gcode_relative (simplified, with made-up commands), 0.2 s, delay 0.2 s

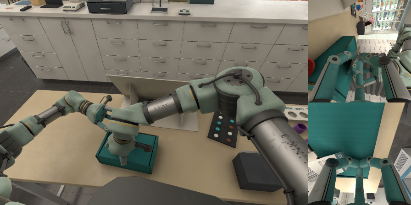R 332 209 71, 4 24 -97, -88 46 8, 0, tips 0 -7 131, 5 3 131, -5 3 132. L 430 235 120, -14 -97 -19, 40 -23 89, 15, tips 0 15 147, 16 -7 146, -13 -7 146. Base. Camera 104 22 622, 68 16 -72, 23 -97 0

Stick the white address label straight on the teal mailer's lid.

T1 G91 G1 X0.0 Y0.0 Z0.0 A0.0 B0.0 C0.0 S4.5
T1 M100 (thumb) 0.0 -3.1 2.7
T1 M100 (index) 3.5 2.7 5.3
T1 M100 (middle) -3.3 1.9 4.5
T2 G91 G1 X1.7 Y26.7 Z13.2 A0.0 B0.0 C0.0 S14.2
T2 M100 (index) -1.3 -0.2 0.5
